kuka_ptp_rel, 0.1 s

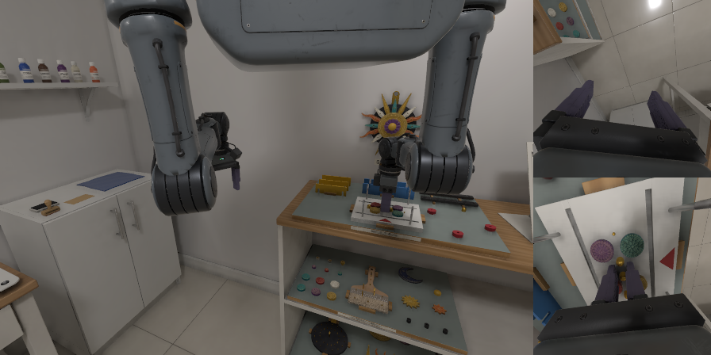R joints -9 -3 25 98 -31 -88 -53, 345 -351 47, 0 0 -100, -86 51 0, 18. L joints -11 -4 -2 115 -16 -105 46, 359 200 148, 0 0 -100, -50 87 0, 94. Torso joints 615. Base. Camera -425 118 456, 94 -8 -33, -9 -99 -4

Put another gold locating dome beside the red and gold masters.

R: PTP_REL {A1 0.08, A2 -0.40, A3 0.37, A4 0.59, A5 -0.20, A6 -0.59, A7 -0.22}
R: GRIP(27.0)
